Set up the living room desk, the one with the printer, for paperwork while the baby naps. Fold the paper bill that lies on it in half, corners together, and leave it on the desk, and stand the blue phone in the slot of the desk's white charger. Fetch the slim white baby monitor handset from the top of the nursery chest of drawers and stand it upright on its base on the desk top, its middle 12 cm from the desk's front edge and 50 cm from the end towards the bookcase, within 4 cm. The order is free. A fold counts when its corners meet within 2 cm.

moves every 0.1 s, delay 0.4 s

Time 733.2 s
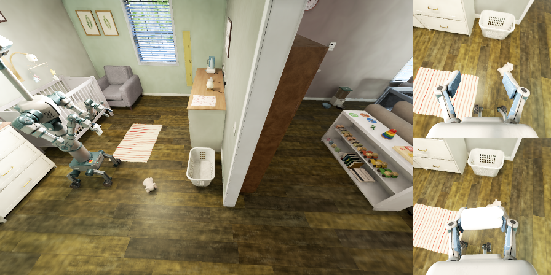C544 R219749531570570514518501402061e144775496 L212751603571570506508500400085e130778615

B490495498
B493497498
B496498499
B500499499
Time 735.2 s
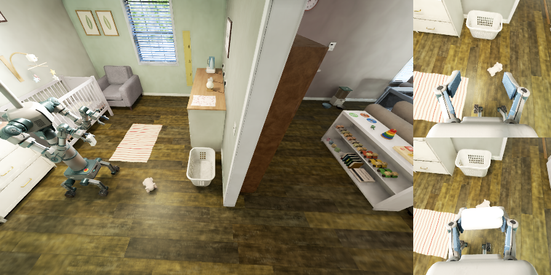C544 R227748491571570510514500401061e150775458 L224751562572570503504500400085e142778577

B537443494
B538442494
B539441493
B540439493
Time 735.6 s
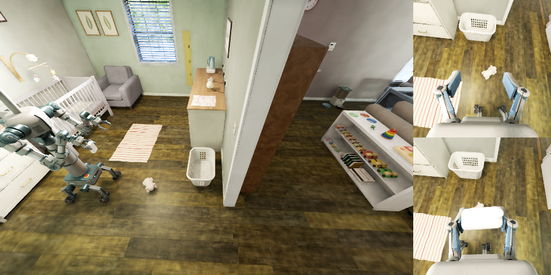C544 R239748471571570509513500401061e164775436 L237751542572570502503500400085e158778556

B540438494
B541438494
B541438493
B541437493
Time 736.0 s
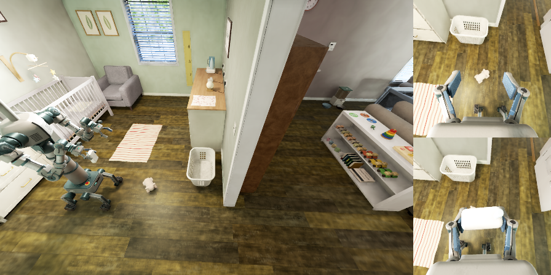C544 R258748440571570508511500401061e180775410 L257751512572570500501500400085e176778530

B541437493
B541438494
B540439494
B539440493
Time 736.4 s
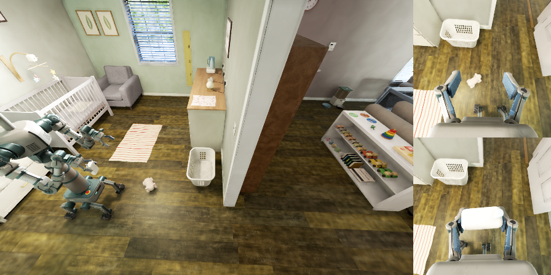C544 R273748414571570506509500400061e197775382 L274751486572570499499500400085e195778502

B539441493
B538443494
B536444495
B535446494
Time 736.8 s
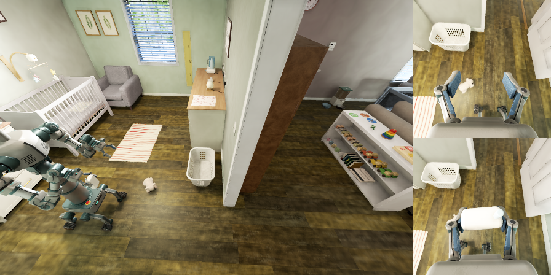C544 R292749380571570505507500400061e213775353 L294751452572570497497500400085e214778473

B534449494
B532452495
B530454495
B529456495
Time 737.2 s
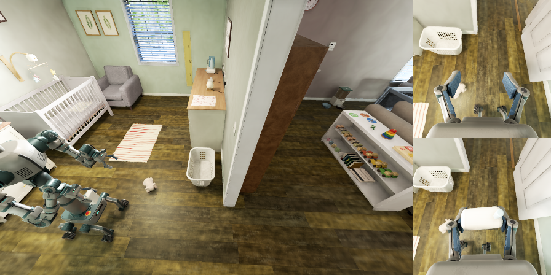C544 R307749352571570504505500400061e228775327 L311751423571570496495500400085e230778447

B527459496
B525463497
B522467497
B520470496
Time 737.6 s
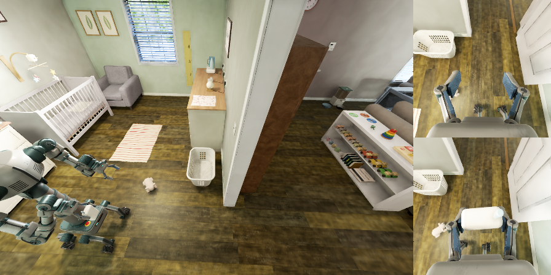C544 R319749327571570502503500400061e240775303 L324751398571570495493500400085e244778423

B517474497
B515477498
B512481498
B510485498
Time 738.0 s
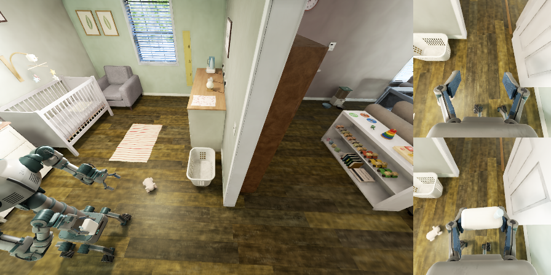C544 R328749308572570502502500400061e249775286 L334751379571570494492500400085e254778406

B507490499
B504494499
hold
hold
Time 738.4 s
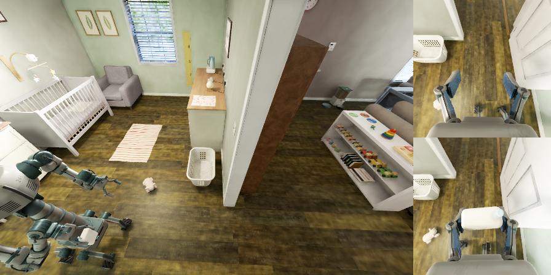C544 R334749297572570501501500400061e254775275 L340751368571570494491500400085e261778394

hold
hold
hold
hold
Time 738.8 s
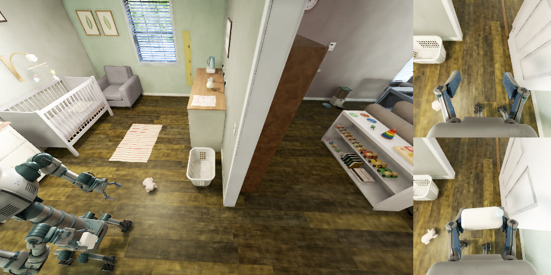C544 R336749293572570501501500400061e256775271 L342751364571570493491500400085e263778391

hold
hold
hold
hold
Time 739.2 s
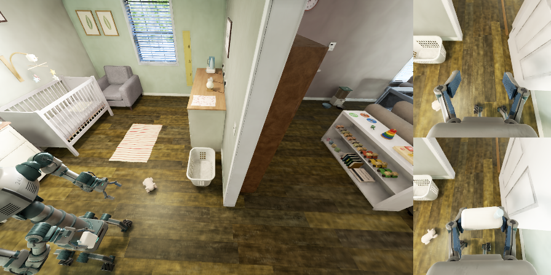C544 R335749294572570501501500400061e255775271 L342751365571570493491500400085e263778391

B503500500
B507500500
B510501500
B513501500
B517501500
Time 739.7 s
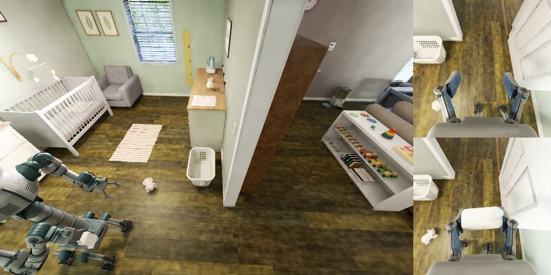C544 R335749293572570501501500400061e255775271 L342751364571570493491500400085e263778391

B521500501
B524501501
B527501500
B530501500
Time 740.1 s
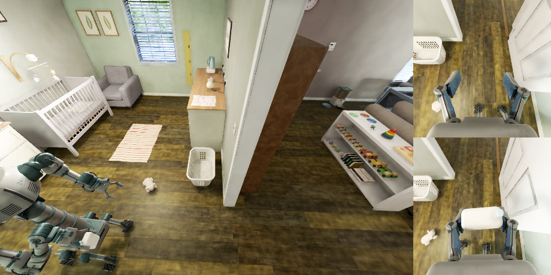C544 R339749293572570501501500400061e259775271 L345751364571570493491500400085e267778391

B533501500
B536501501
B539501501
B542501501
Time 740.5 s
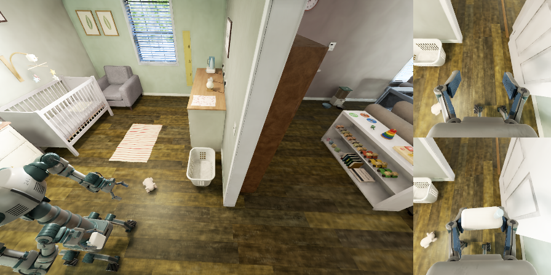C544 R350749293572570501501500400061e270775270 L356751364571570493491500400085e277778390

B545502500
B547502500
B550502501
B553502501
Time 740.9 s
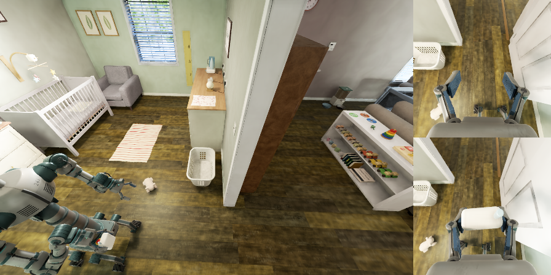C544 R363748292572570501501500400061e285775270 L369751363571570494491500400085e292778389

B555502501
B557502501
B560502501
B562502500
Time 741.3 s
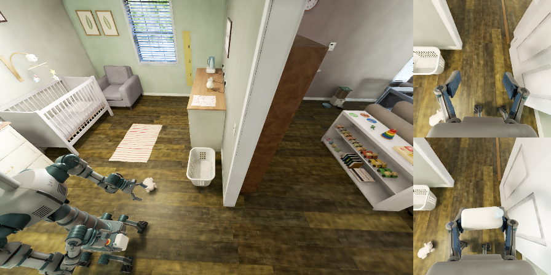C544 R386748291572570501501500400061e306775269 L392751362571570494491500400085e313778388

B564502500
B566502501
B567502501
B569503501
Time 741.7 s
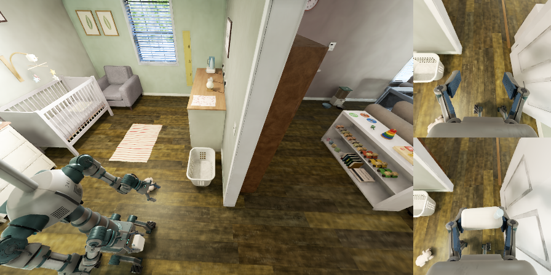C544 R411748291572570501502500400061e331775268 L417751362571570494492500400085e337778387

B570503501
B572502501
B573502501
B574503501
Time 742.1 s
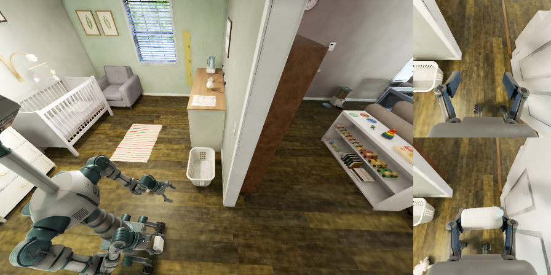C544 R436748289572570501502500400061e360775266 L442751360571570494492500400085e366778386

B574503501
B575503501
B576502501
B576502501
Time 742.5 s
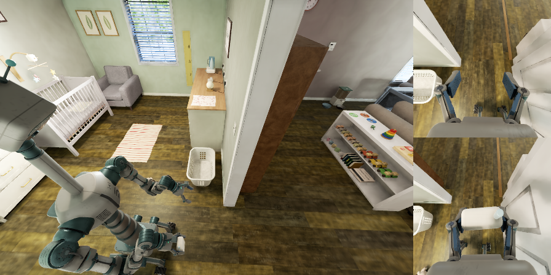C544 R471748288572570501502500400061e391775265 L476751359571570494492500400085e397778385

B576503501
B576503501
B577503501
B576503501
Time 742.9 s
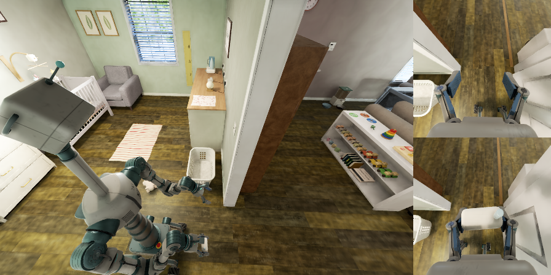C544 R504748287572570502502500400061e424775264 L509751358571570494492500400085e430778384

B576503501
B575502501
B575502501
B573503501
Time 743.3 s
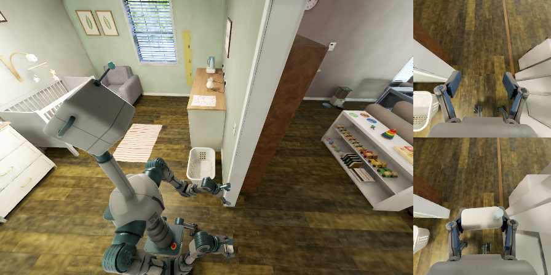C544 R537748286572570502503500400061e458775262 L542751357571570495493500400085e463778382

B572503501
B571502501
B571502501
B569503501
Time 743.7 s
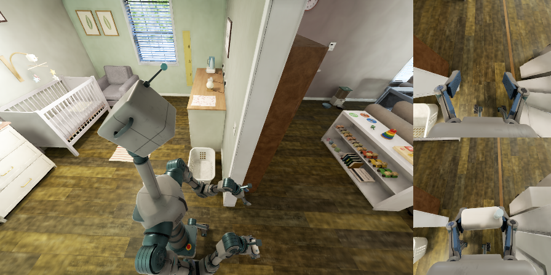C544 R571749286572570502503500400061e491775261 L576751357571570495493500400085e496778381

B567503501
B565502501
B564502501
B562502501
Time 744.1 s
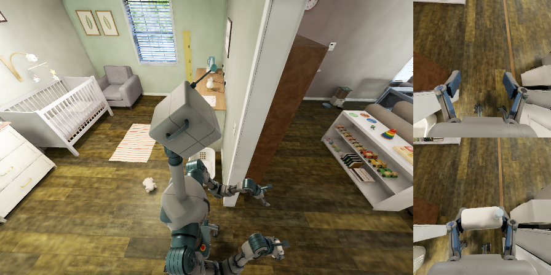C544 R602748285572570502503500400061e523775260 L607751356571570495493500400085e527778380

B559502501
B557502501
B555502501
B553502500
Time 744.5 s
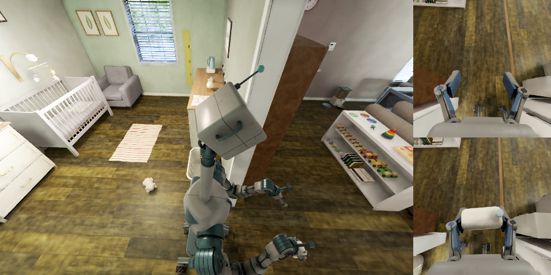C544 R631748284572570503504500400061e552775260 L635751356571570495494500400085e556778380

B550502500
B547502501
B544501501
B542501501
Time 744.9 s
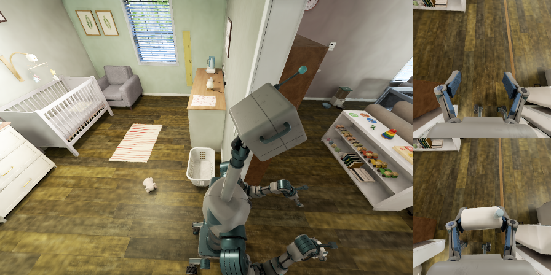C544 R653749284572570503504500400061e577775259 L658751355571570495494500400085e581778379

B539501500
B535501500
B532501501
B530501501
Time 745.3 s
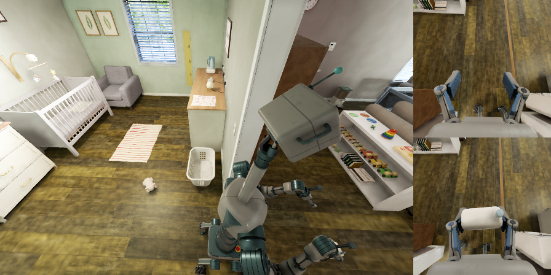C544 R678749284571570503504500400061e598775259 L682751355571570496494500400085e602778379

B527501500
B523501500
B519501500
B516501500
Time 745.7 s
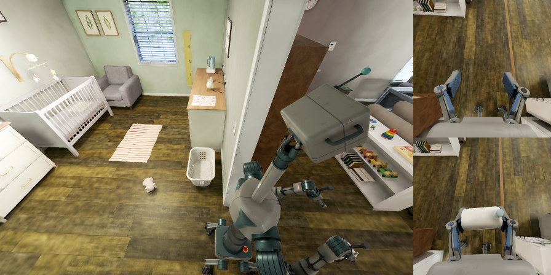C544 R693749283571570503504500400061e614775258 L697751355571570496494500400085e617778378

B513501500
B510500500
B506500500
hold
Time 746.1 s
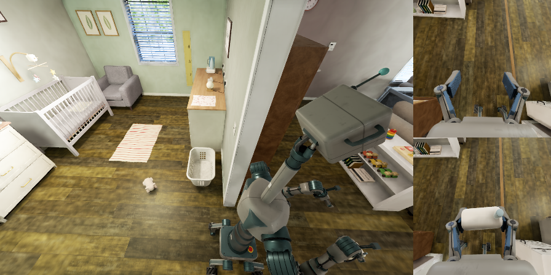C544 R704749283571570503504500400061e625775258 L708751355571570496494500400085e628778378

B502500501
B504499503
B507499505
B511499507
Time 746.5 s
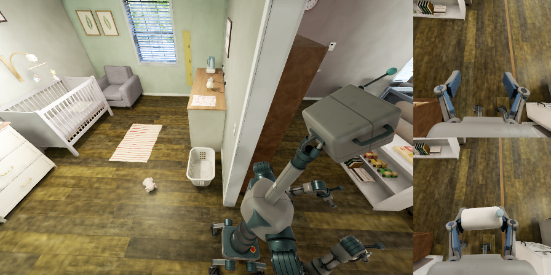C544 R709749283571570503504500400061e629775258 L712751355571570496494500400085e632778378

B515498509
B518498511
B521498512
B525497514
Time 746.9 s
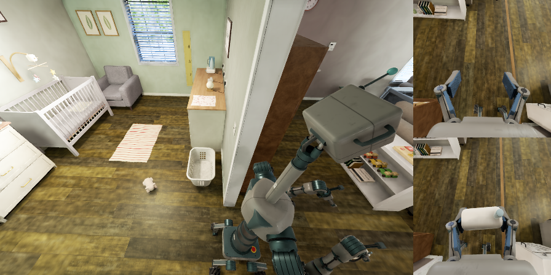C544 R710748284572570504505500400061e631775258 L713751355572570496495500400085e633778378

B528497517
B531497519
B534497521
B537496523
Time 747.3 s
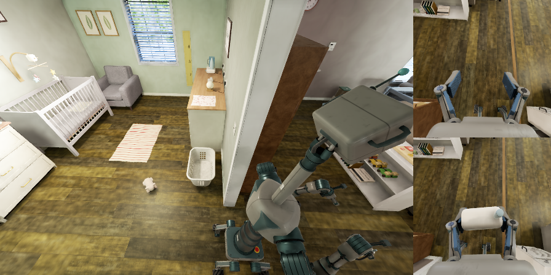C544 R717749287571570506508500400061e641775259 L719751358572570498498500400085e639778379

B540496524
B543495526
B546495528
B549495530
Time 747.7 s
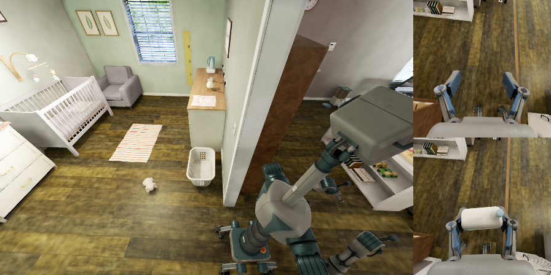C544 R734748293571570510514500401061e658775261 L731751364572570503504500400085e649778380

B552496531
B554495532
B556495534
B558495536
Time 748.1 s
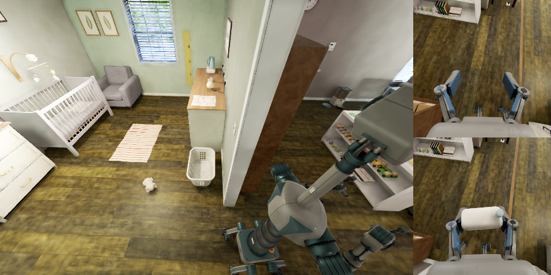C544 R754748303570570515522500402061e681775264 L746751373571570508512500401085e663778383

B561495537
B563494538
B565494539
B566494540
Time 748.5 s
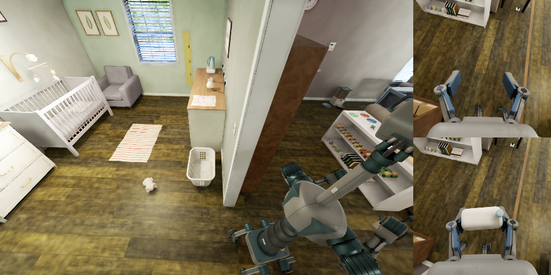C544 R779749317568570522531500405061e710775272 L764751387570570515521500402085e680778388

B568495541
B569495542
B571494543
B572494544
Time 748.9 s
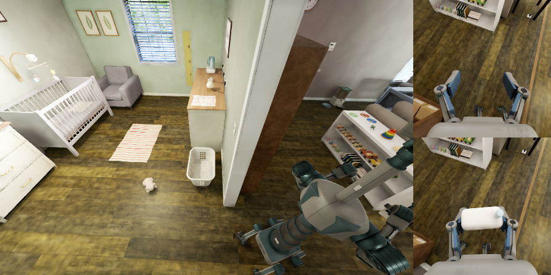C544 R806749337565570530542500409061e742775284 L782751404568570523533500405085e699778396

B573494544
B574494545
B575494545
B575494546
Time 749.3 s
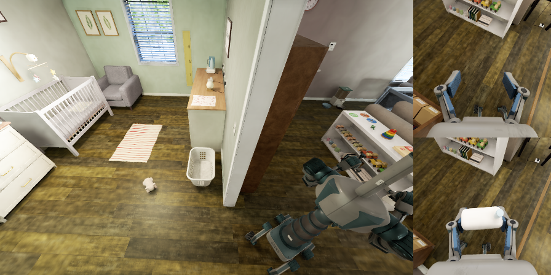C544 R832749362561570538553500415061e776775302 L800751426564570532544500410085e719778407

B576494546
B576494546
B576494546
B576494546
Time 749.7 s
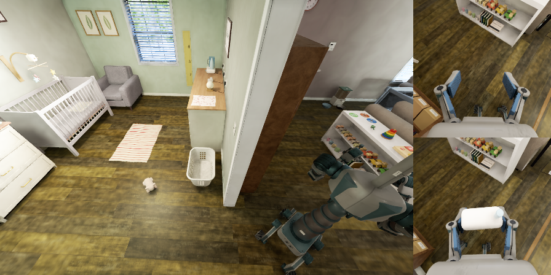C544 R857749393555570546564500423061e809775325 L817751452559570540556500417085e738778422

B576494546
B576494546
B575494546
B574494545
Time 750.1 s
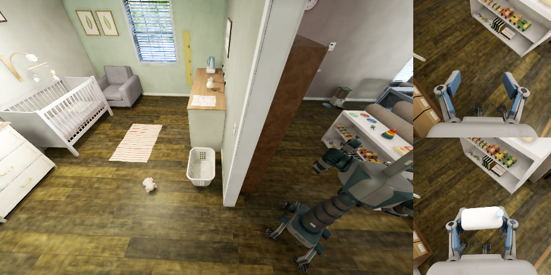C544 R878749428548570553574500433061e840775354 L829751480553570548567500426085e756778440

B573494544
B573494544
B572494544
B570494543
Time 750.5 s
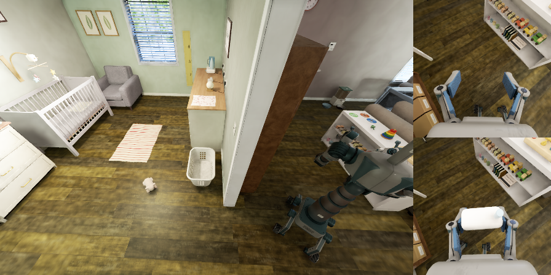C544 R893749465540570559583500444061e866775387 L838751511546570555577500436085e771778460

B568494541
B567494540
B566494540
B564494539
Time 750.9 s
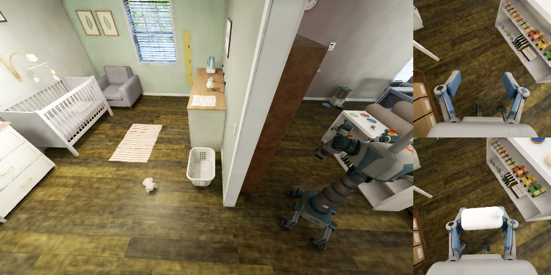C544 R902749498533570564589500454061e887775421 L842751536539570560584500446085e783778481

B562495537
B559495536
B557495535
B555495533
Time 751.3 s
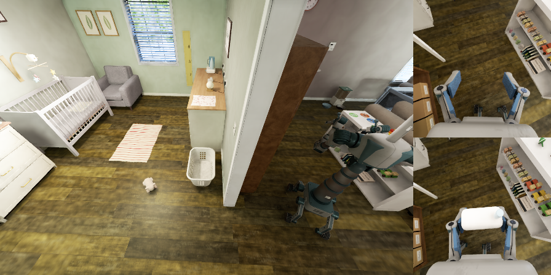C544 R907749534524570567594500466061e902775456 L843751564531570565590500457085e791778502

B553495532
B550495530
B547495529
B544496527
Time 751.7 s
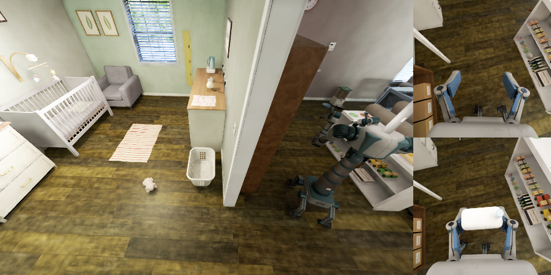C544 R908749566517570570597500477061e911775487 L841751590524570568594500467085e796778521

B541496525
B539496523
B536496522
B532497520
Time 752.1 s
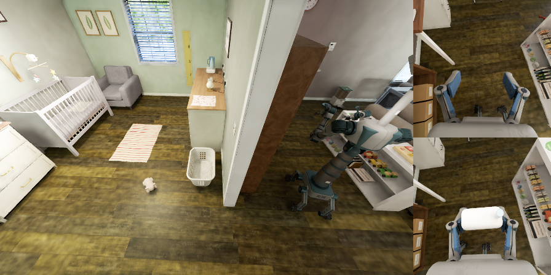C544 R906749594510570571599500486061e916775515 L837751611517570570597500476085e799778538

B529497518
B526497516
B523497514
B519498512
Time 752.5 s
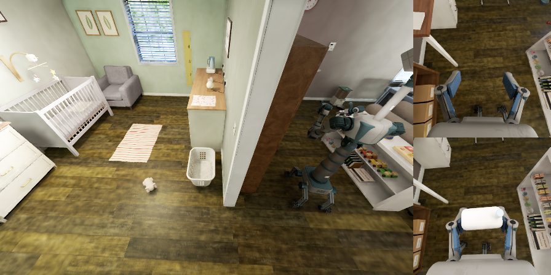C544 R902749618504570571600500494061e919775536 L831751629511570571599500484085e800778551

B516498510
B513499507
B510499505
B506499504
